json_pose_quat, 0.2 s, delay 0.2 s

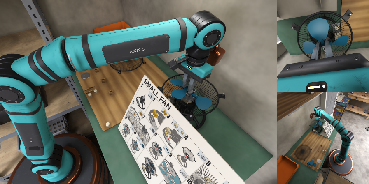R 741 -264 208, 0 0 -100, -7 100 0, 15. Base. Camera 385 -523 637, 31 59 -74, 86 -51 -5
{"arm": {"position": [0.741, -0.264, 0.208], "rotation": [0.001, 0.036, -0.999, -0.001], "gripper": 0.015}, "base": [0.000, 0.000, 0.000]}

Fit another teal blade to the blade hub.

{"arm": {"position": [0.743, -0.266, 0.193], "rotation": [0.001, 0.034, -0.999, 0.001], "gripper": 0.000}}
